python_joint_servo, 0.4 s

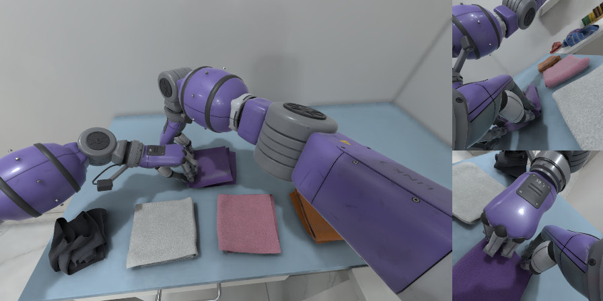R joints 105 -8 -76 38 78 -81 -52, 579 69 850, 4 -43 -90, -8 90 -43, 0, tips 16 38 125, 22 53 126, 4 53 126, -13 47 122. L joints 80 47 -65 92 120 -48 -69, 497 61 852, 4 -41 -91, -8 91 -42, 1, tips 14 -35 125, 22 -50 126, 5 -53 126, -13 -48 122. Torso joints 396. Base. Head -6 46. Camera 178 -8 1277, 69 -7 -72, -10 -100 0
right.servo_j([1.826, -0.137, -1.322, 0.661, 1.356, -1.417, -0.907])
right.gripper.move(0.000)
right.move_thumb(0.016, 0.038, 0.125)
right.move_index(0.022, 0.053, 0.126)
right.move_middle(0.004, 0.053, 0.126)
right.move_ring(-0.013, 0.047, 0.122)
left.servo_j([1.393, 0.820, -1.137, 1.605, 2.088, -0.846, -1.204])
left.gripper.move(0.001)
left.move_thumb(0.014, -0.035, 0.125)
left.move_index(0.022, -0.050, 0.126)
left.move_middle(0.005, -0.053, 0.126)
left.move_ring(-0.013, -0.048, 0.122)
torso.move(0.396)
base.move(0.000, 0.000, 0.000)
head.move(-0.098, 0.801)

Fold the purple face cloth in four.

right.servo_j([1.826, -0.137, -1.322, 0.661, 1.356, -1.417, -0.908])
right.gripper.move(0.025)
right.move_thumb(0.015, 0.026, 0.124)
right.move_index(0.021, 0.068, 0.125)
right.move_middle(0.004, 0.069, 0.125)
right.move_ring(-0.013, 0.069, 0.123)
left.gripper.move(0.026)
left.move_thumb(0.015, -0.026, 0.124)
left.move_index(0.022, -0.069, 0.125)
left.move_middle(0.004, -0.068, 0.125)
left.move_ring(-0.012, -0.063, 0.121)
head.move(-0.100, 0.801)
